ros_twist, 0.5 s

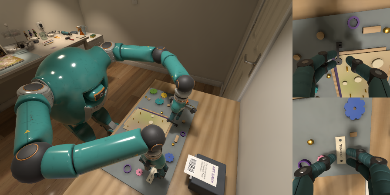R 596 -194 54, 1 1 -100, 100 -4 0, 20, tips 0 -19 146, 12 18 146, -12 18 146. L 585 79 62, -9 0 -100, -16 -99 1, 18, tips 0 18 146, 12 -17 147, -12 -17 147. Base. Camera 690 -394 641, -36 64 -67, 88 47 -3

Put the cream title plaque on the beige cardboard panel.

right_twist: {linear: {x: 0.000, y: 0.000, z: 0.000}, angular: {x: 0.00, y: 0.00, z: 0.00}}
right_gripper: {position: 0.020}
right_thumb: {thumb_x: 0.000, thumb_y: 0.000, thumb_z: 0.000}
right_index: {index_x: 0.000, index_y: 0.000, index_z: 0.000}
right_middle: {middle_x: 0.000, middle_y: 0.000, middle_z: 0.000}
left_twist: {linear: {x: 0.022, y: 0.009, z: -0.013}, angular: {x: 0.01, y: 0.02, z: 0.11}}
left_gripper: {position: 0.017}
left_thumb: {thumb_x: 0.000, thumb_y: 0.000, thumb_z: 0.000}
left_index: {index_x: 0.000, index_y: 0.000, index_z: 0.000}
left_middle: {middle_x: 0.000, middle_y: 0.000, middle_z: 0.000}
cmd_vel: {linear: {x: 0.000, y: 0.000}, angular: {z: 0.000}}
